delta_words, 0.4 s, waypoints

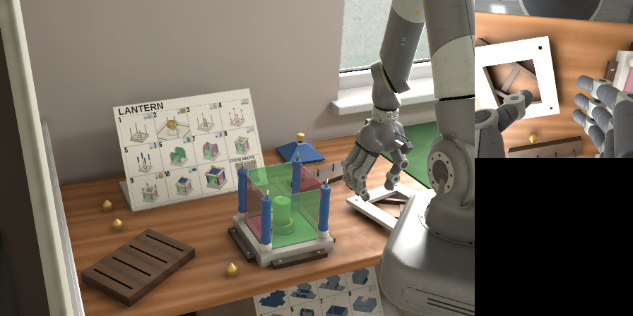R 335 686 1243, -4 100 -2, -93 -4 -36, 65, tips 0 -45 176, 30 43 178, 0 43 178, -30 43 178. Base. Camera 793, 0 44 90, 100 1 0

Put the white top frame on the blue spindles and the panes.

R right 10 down 42 away 2 tipaway 1 ccw 11 open 1t500500500i500500500m500500500r500500500 B500500500
